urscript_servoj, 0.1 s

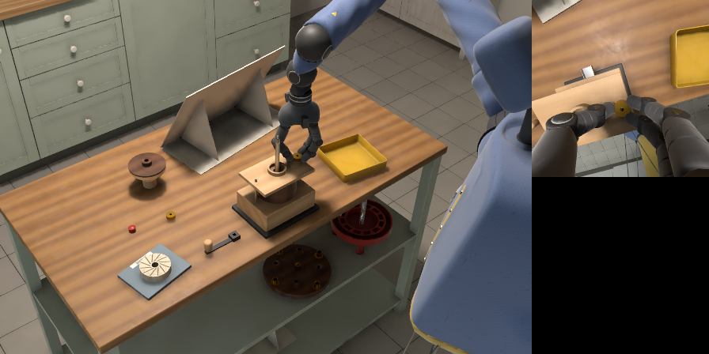R joints 129 37 -126 126 -64 18 -52, 620 -186 1019, 1 0 -100, -69 -72 0, 17, tips 0 -21 175, 15 19 177, -15 18 177. Torso joints 660. Camera 23 1093 2122, 36 -67 -64, -87 -49 1
servoj([2.2470, 0.6442, -2.1967, 2.2014, -1.1181, 0.3090, -0.9132])
rq_move(227)
set_thumb([0.000, -0.021, 0.175])
set_index([0.015, 0.019, 0.177])
set_middle([-0.015, 0.018, 0.177])
set_torso([0.660])

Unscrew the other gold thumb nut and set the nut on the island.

servoj([2.2343, 0.6501, -2.1805, 2.2002, -1.1344, 0.3067, -0.5408])
rq_move(219)
set_thumb([0.000, -0.023, 0.176])
set_index([0.015, 0.021, 0.178])
set_middle([-0.015, 0.020, 0.177])
